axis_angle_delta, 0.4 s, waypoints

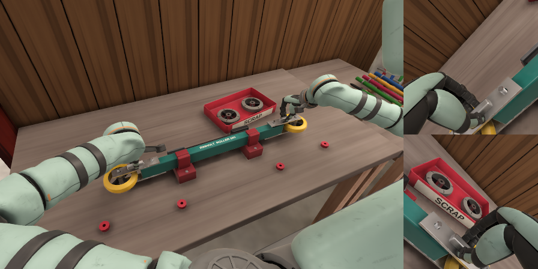R 533 -278 106, 6 1 -100, 100 -5 6, 7, tips 13 28 104, 17 47 106, 4 49 105. L 535 270 104, 0 -2 -100, -100 -3 0, 7, tips 13 -28 104, 17 -48 105, 4 -49 105. Base. Camera 40 282 636, 67 -31 -67, -41 -91 1

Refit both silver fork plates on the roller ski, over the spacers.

right position: 0.0 0.0 -0.1; rotation: -0.20 0.97 0.10 0.1; gripper: 0.0; thumb: 0.1 1.4 -0.5; index: -0.1 -1.1 -0.4; middle: 0.0 -0.3 -0.2
left position: 0.0 0.0 -0.2; gripper: 0.0; thumb: 0.2 -1.5 -0.5; index: -0.1 1.0 -0.4; middle: 0.0 0.3 -0.1
base: 0.0 0.0 0.0
